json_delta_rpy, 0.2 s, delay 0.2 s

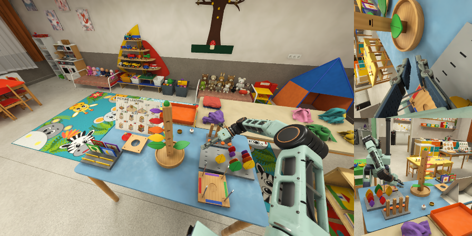R 501 275 135, -52 59 -61, 67 -16 -72, 14. Base. Camera -8 179 794, 65 40 -64, 52 -85 0

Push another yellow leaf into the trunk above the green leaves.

{"arm": {"position": {"x": 1.1, "y": -17.0, "z": 3.4}, "rotation": {"roll": -2.3, "pitch": -6.6, "yaw": 4.7}}}
